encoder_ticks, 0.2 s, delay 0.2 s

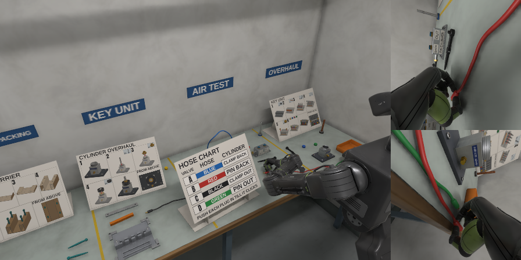R joints 28 62 -64 104 1 -77 56, 418 -451 0, -9 -63 -77, 99 -15 0, 1, tips 17 36 105, 19 57 106, 6 46 62, -10 43 56, -22 42 51. L joints 50 11 -80 73 0 -79 43, 563 82 0, 18 57 -80, -96 29 -1, 1, tips 17 -35 106, 19 -58 107, 6 -43 65, -10 -41 58, -21 -40 53. Torso joints 471. Base. Camera -384 876 1055, 80 -30 -52, -38 -92 -5
2363,2753,1315,3228,2062,1173,2681,1,17,36,105,19,57,106,6,46,62,-10,43,56,-22,42,51,2617,2172,1132,2879,2052,1153,2538,1,17,-35,106,19,-58,107,6,-43,65,-10,-41,58,-21,-40,53,471,0,0,2048

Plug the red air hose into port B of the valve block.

2334,2843,1359,3298,2150,1264,2744,0,20,50,97,22,42,96,6,46,62,-10,43,56,-21,42,51,2614,2223,1201,2945,2136,1200,2532,0,21,-55,93,22,-40,95,6,-44,63,-10,-41,57,-21,-41,51,470,0,0,2048
